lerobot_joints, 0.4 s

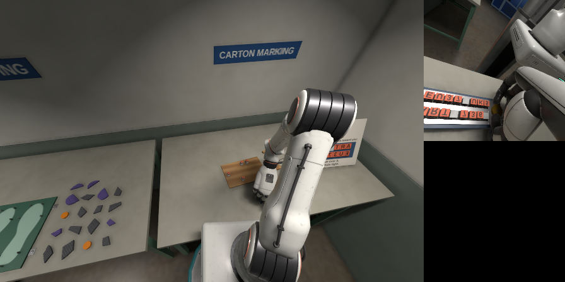R joints 22 31 122 -25 76 156, 329 -148 24, -1 1 -100, -96 29 1, 11, tips 15 42 154, 26 86 155, 9 64 89, -15 61 79, -31 60 72. Torso joints 560. Base. Camera 18 150 826, 67 -3 -74, -5 -100 0
{"j1.pos": 22.3, "j2.pos": 31.4, "j3.pos": 121.6, "j4.pos": -25.0, "j5.pos": 76.1, "j6.pos": 155.6, "grip.pos": 8, "thumb_x.pos": 15.5, "thumb_y.pos": 42.5, "thumb_z.pos": 153.7, "index_x.pos": 25.9, "index_y.pos": 86.1, "index_z.pos": 154.7, "middle_x.pos": 9.1, "middle_y.pos": 64.5, "middle_z.pos": 88.7, "ring_x.pos": -14.7, "ring_y.pos": 61.2, "ring_z.pos": 79.5, "little_x.pos": -31.2, "little_y.pos": 59.8, "little_z.pos": 72.1, "t1.pos": 560.2, "forward.pos": 0.0, "left.pos": 0.0, "turn_left.pos": 0.0}

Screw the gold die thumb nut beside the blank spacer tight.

{"j1.pos": 21.6, "j2.pos": 32.5, "j3.pos": 121.2, "j4.pos": -23.9, "j5.pos": 75.5, "j6.pos": 156.9, "grip.pos": 11, "thumb_x.pos": 15.0, "thumb_y.pos": 39.5, "thumb_z.pos": 153.4, "index_x.pos": 26.5, "index_y.pos": 88.7, "index_z.pos": 154.4, "middle_x.pos": 9.1, "middle_y.pos": 64.5, "middle_z.pos": 88.6, "ring_x.pos": -15.0, "ring_y.pos": 61.7, "ring_z.pos": 79.1, "little_x.pos": -30.5, "little_y.pos": 59.7, "little_z.pos": 72.0, "t1.pos": 559.8, "forward.pos": 0.2, "left.pos": 0.3, "turn_left.pos": 0.0}
